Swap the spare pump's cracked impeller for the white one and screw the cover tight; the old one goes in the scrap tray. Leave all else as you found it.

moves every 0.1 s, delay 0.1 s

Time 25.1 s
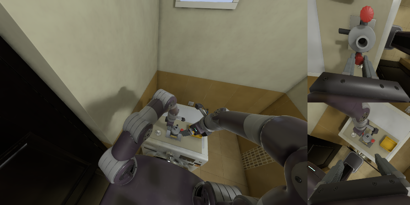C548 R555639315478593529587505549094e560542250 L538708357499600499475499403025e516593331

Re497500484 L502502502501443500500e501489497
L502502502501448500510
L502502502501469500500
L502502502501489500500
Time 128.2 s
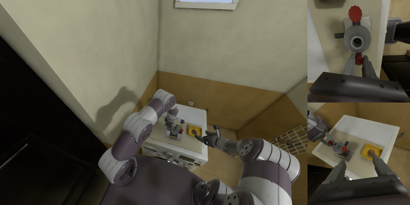C548 R589684330478571566595501531080e580584268 L537709357500600499443499418024e515593332

L500502502500555500500
L500502501501557499500
L500502501501557499500
L500502502500556499500
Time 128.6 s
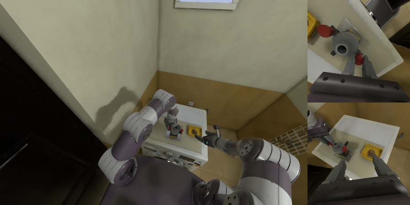C548 R589684330478571566595501531080e580584268 L537709357500600499402499481024e515593332

L500502502500557499500
L500502501500557499500
L500502502500556499500
Re496496491 L500502502500556499500e501489498
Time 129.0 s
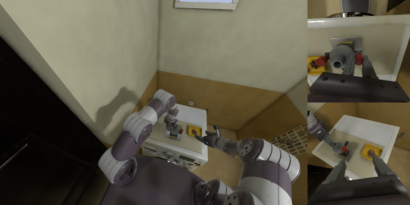C548 R589684329478571566595501531080e580584268 L537709357499600499420500560024e515594332

L500502502500557499500
L500502502500557499500
R500501502 L500502502500556499500
L500502502500556499500
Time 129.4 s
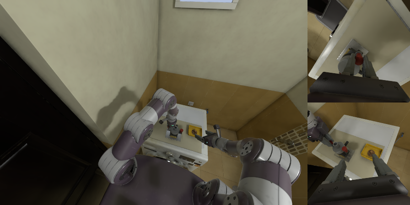C548 R589683329478571566595501531080e580584268 L537709357499600499491501600024e516593332

L500502502500557499500
L500502502500557499500
L500502502499556499500
L500502502499556499500
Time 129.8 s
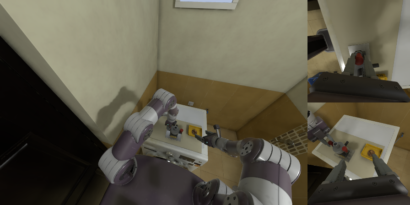C548 R589683329478571566595501531080e580584268 L537709357499600499568501573024e516593332

L500502502500556499500
L500502502500557499500
L500502502499557499500
L500502502499544499511
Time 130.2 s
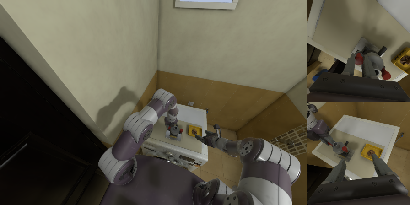C548 R589683330478571566595501531080e580584268 L537709357499600499600501499024e516593332

L500502502500522499500
hold
L501502502
L501502502499488500500
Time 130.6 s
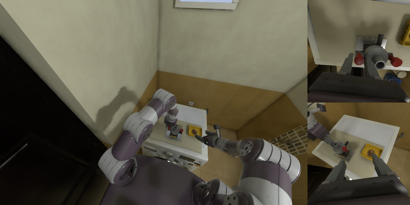C548 R589683330478571566595501531080e580584268 L537709357500600499591500459035e516593332

L501502502499467500500
L501502502500453501500
L500502502500448501500
L500502502500448500500
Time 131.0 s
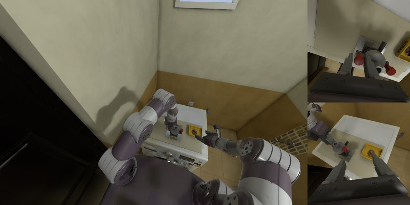C548 R589683329478571566595501531080e580584268 L537709357500600499600500499035e516593332

L500502502500447500500
L500502502499447501500
L501501502499448501500
L501502502500448500500
